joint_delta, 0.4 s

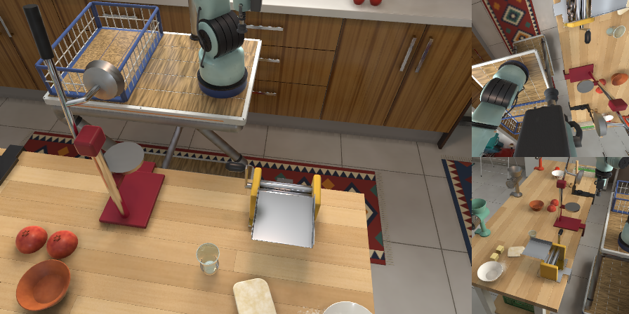R joints 42 -22 -7 124 -3 78 -48, 364 -318 460, 0 0 -100, 0 -100 0, 40. Camera 471 -1044 880, -11 64 -76, 99 16 -1

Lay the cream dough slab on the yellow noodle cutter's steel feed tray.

R493621425474503399404500
